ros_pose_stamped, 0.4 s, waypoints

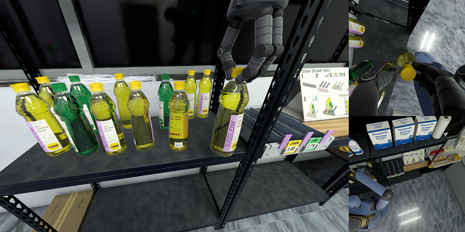R 477 -59 302, -2 -1 -100, -79 -61 2, 21, tips 0 -22 175, 15 21 177, -15 21 177. Base. Head 14 29. Camera 141 19 348, 85 22 -48, 25 -97 0
pose: {position: {x: 0.4769, y: -0.0595, z: 0.3017}, orientation: {x: 0.897, y: -0.442, z: -0.005, w: 0.011}}
gripper: {position: 0.0208}
thumb: {thumb_x: 0.0000, thumb_y: -0.0224, thumb_z: 0.1753}
index: {index_x: 0.0152, index_y: 0.0212, index_z: 0.1773}
middle: {middle_x: -0.0152, middle_y: 0.0205, middle_z: 0.1773}
base: {forward: 0.0000, left: 0.0000, turn_left: 0.000}
head: {pan: 0.249, tilt: 0.499}

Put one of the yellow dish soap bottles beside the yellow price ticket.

pose: {position: {x: 0.3927, y: -0.0712, z: 0.3175}, orientation: {x: 0.899, y: -0.437, z: 0.002, w: 0.002}}
gripper: {position: 0.0072}
thumb: {thumb_x: 0.0000, thumb_y: -0.0025, thumb_z: 0.1670}
index: {index_x: 0.0152, index_y: 0.0044, index_z: 0.1708}
middle: {middle_x: -0.0152, middle_y: 0.0051, middle_z: 0.1717}
base: {forward: -0.0002, left: 0.0006, turn_left: 0.000}
